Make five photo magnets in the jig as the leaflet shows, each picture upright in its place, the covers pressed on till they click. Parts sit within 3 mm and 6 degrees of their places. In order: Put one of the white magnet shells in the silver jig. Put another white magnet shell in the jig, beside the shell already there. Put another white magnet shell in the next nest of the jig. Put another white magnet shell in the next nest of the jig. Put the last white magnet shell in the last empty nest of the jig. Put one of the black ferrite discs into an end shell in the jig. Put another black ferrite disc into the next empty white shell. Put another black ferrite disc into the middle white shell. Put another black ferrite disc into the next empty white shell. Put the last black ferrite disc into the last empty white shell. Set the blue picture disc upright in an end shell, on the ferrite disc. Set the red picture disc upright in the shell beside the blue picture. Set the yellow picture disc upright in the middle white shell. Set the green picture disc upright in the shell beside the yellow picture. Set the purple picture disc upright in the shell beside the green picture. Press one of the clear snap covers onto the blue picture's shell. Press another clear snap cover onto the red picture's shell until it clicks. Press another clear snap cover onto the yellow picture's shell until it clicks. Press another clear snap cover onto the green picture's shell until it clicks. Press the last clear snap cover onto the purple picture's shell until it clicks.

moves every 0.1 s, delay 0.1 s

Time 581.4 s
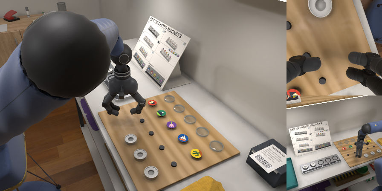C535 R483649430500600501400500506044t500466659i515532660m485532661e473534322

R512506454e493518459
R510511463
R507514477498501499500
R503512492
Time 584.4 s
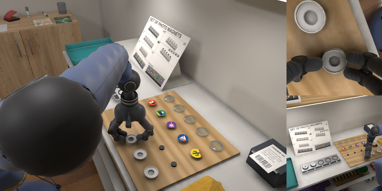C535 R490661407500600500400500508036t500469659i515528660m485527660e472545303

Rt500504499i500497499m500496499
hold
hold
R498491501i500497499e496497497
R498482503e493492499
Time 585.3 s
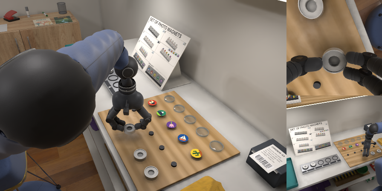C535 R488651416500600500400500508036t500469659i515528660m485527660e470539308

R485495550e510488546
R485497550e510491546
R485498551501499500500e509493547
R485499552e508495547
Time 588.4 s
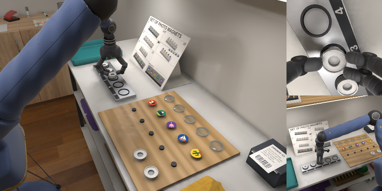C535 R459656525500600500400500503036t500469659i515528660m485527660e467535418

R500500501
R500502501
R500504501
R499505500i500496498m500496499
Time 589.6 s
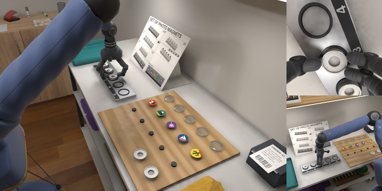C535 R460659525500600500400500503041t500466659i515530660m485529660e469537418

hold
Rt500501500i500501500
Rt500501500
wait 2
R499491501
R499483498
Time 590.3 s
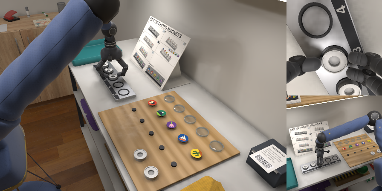C535 R460659525500600500400500503044t500466659i515532660m485532660e469537418

R502478486e497486485
R507478472
R511484461
R513493454
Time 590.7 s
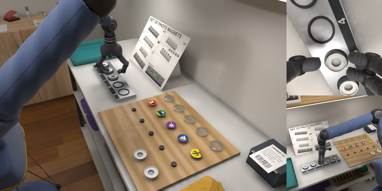C535 R462651518500600501400500503044t500466659i515532660m485533660e468531410

R514497452e511495456
R513498452
R512499451499501500500
R513499452e508499456
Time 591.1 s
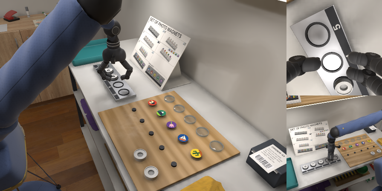C535 R468649497500600501400500503044t500466659i515532660m485533660e473529390

R514499451e506499455
R513499451e505501455
R513499451e504502454
R514499451499501500500e503503454
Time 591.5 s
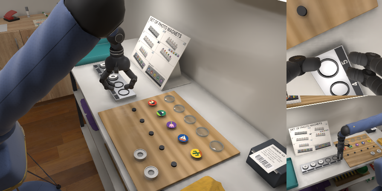C535 R474649475500600501400500504044t500466659i515532660m485533660e476528368

R514499451e501504454
R514499451e499505453
R513498452499501499500e498506454
R513499451e497507453
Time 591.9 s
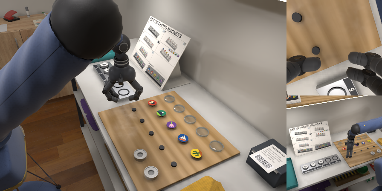C535 R480649453500600501400500505044t500466659i515532660m485533660e476530346

R513499452e495508455
R514499452e493510454
R514498452499501500500e492511455
R514498451e491513455
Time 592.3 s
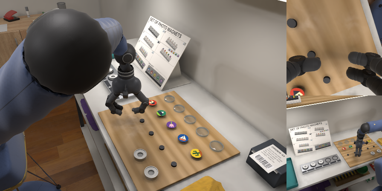C535 R487649431500600501400500505044t500466659i515532660m485533660e473533324

R514498451e490514455
R513499452e489515457
R513500451e489517458
R514502452499501499500e489519460
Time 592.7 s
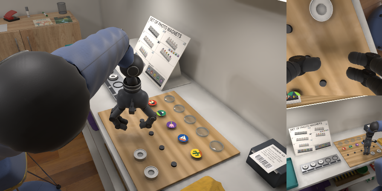C535 R493649409500600501400500506044t500466659i515532660m485533660e468540303

R513506457e491520465
R510511466e495520474
R506513480498501500500e500515485
R502512493e504509496
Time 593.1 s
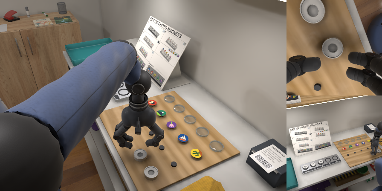C535 R498653390500600501400500507044t500466659i515532660m485533660e463548287

R500506500e503503500
R499501500
R498498500500500499500
hold
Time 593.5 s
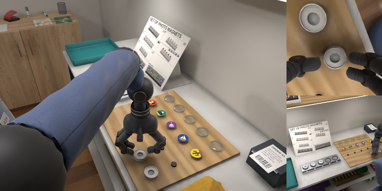C535 R499657388500600500400500508044t500466659i515532660m485533660e464550286

R499500501
R500505501
R499509501
R499509500
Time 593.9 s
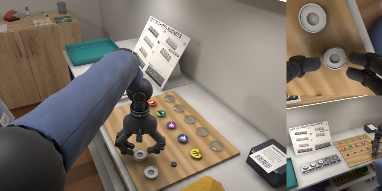C535 R499658388500600500400500508044t500466659i515532660m485533660e465551286

R499506500
hold
hold
Rt500506500i500496500m500496500
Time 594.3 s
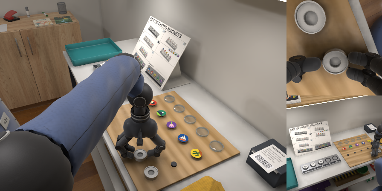C535 R499661388500600500400500508044t500466659i515532660m485533660e466552286

Ri500495500m500495500
Rt500506500m500495500
Rt500499500i500500501m500499500
Rt500501499i500499499m500499499
Rt500502498i500498498m500497498
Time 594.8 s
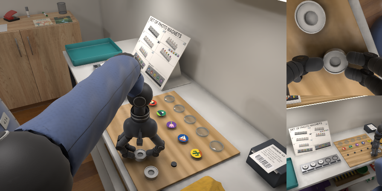C535 R499661388500600500400500508036t500470659i515529660m485529661e466552286

Rt500503499i500497499m500497499
hold
hold
hold
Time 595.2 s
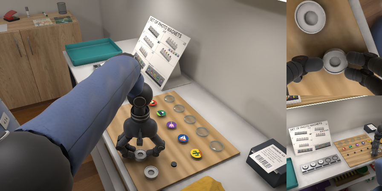C535 R499661388500600500400500508036t500470659i515529660m485529660e466552286

R499491501
R498482503m500497499
R494476514t500504498e497485510
R491475528i500497499e500478523
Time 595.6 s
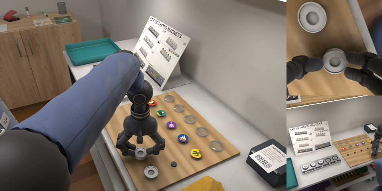C535 R499657388500600500400500508036t500470659i515529660m485529660e465551286

R488481541e507478534
R487489548500499500500e512481540
R486494551e513484542
R485497552e513487543
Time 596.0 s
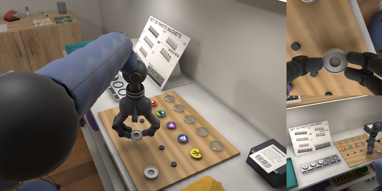C535 R495650405501600499400501507036t500470659i515529660m485529660e467540301

R485498551501499501500e513490543
R485498551e512491544
R485499551e511493544
R485499552501499500500e510495545
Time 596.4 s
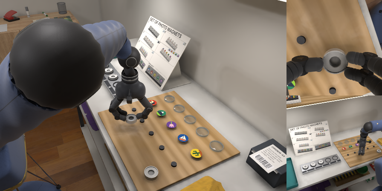C535 R489649428500600499400500506036t500470659i515529660m485529660e472533323

R485499553e509496546
R486499551e507497546
R485498552e506497547
R485498552501499500500e504499547
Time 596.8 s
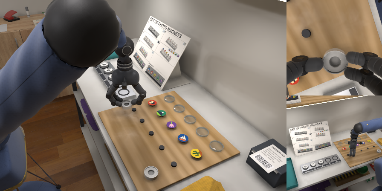C535 R483649450500600499400500505036t500470659i515529660m485529660e476530345

R486499551e503500546
R486499551e501501546
R485498552501499500500e499501547
R485499551e498503546
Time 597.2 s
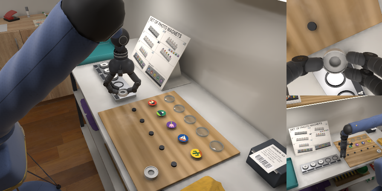C535 R477649474500600499400500504036t500470659i515529660m485529660e476528368

R485500550e496504546
R486502549501499500500e495506546
R487506545
R489510538
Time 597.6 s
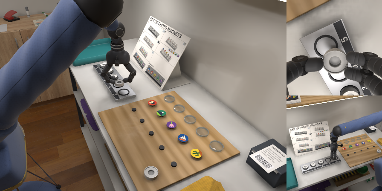C535 R472650496500600499400500503036t500470659i515529660m485529660e473529390

R493513522
R497513509
R499507502
hold
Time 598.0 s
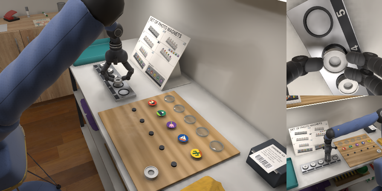C535 R469655507500600500400500503036t500470659i515529660m485529660e474533401

hold
hold
hold
R499501500
